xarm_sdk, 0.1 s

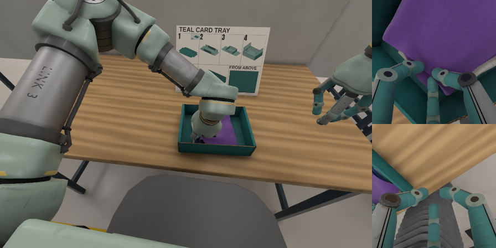R 414 -299 1009, 0 0 -100, -91 -42 0, 22, tips 0 -19 146, 17 9 147, -16 9 147. L 442 3 843, 32 11 -94, -19 -97 -17, 12, tips 0 5 145, 23 -13 147, -9 -7 145. Base. Head 9 49. Camera 103 10 1277, 65 10 -75, 15 -99 0
right.set_servo_cartesian([414.1, -299.4, 1008.6, 179.9, 0.0, -65.1])
right.set_gripper_position(129)
right.move_thumb(0.0, -18.7, 146.4)
right.move_index(16.5, 9.5, 146.6)
right.move_middle(-16.3, 9.2, 146.5)
left.set_servo_cartesian([442.0, 3.3, 842.6, -169.7, -16.8, -13.9])
left.set_gripper_position(74)
left.move_thumb(0.0, 5.0, 144.7)
left.move_index(22.6, -13.2, 146.9)
left.move_middle(-9.0, -7.3, 144.6)
base.move(0.0, 0.0, 0.0)
head.move(8.6, 48.7)

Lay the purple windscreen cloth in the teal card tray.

right.set_servo_cartesian([414.1, -299.3, 1008.6, 179.9, 0.0, -65.1])
right.set_gripper_position(130)
right.move_thumb(0.0, -18.7, 146.3)
right.move_index(16.7, 9.4, 146.5)
right.move_middle(-16.5, 9.2, 146.5)
left.set_servo_cartesian([444.5, 7.2, 847.5, -168.7, -16.8, -15.9])
left.set_gripper_position(0)
left.move_thumb(0.0, -2.5, 140.5)
left.move_index(22.6, -13.3, 146.8)
left.move_middle(-0.6, -0.3, 139.9)
base.move(-0.1, 0.0, 0.0)
head.move(8.7, 48.7)
